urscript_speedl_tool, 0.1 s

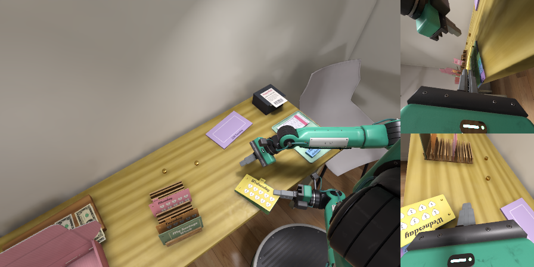R 122 909 528, -76 64 -14, -40 -29 87, 0. L 241 949 409, -97 8 22, 7 100 -4, 1. Base. Camera 983, -5 80 60, 100 6 0

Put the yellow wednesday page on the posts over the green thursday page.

speedl(in_tool([0.000, 0.000, 0.000, 0.00, 0.00, 0.00]), a=5) # right
rq_move(255) # right
speedl(in_tool([0.004, 0.024, 0.003, 0.00, 0.00, 0.00]), a=5) # left
rq_move(255) # left
set_base([0.000, 0.000, 0.00])
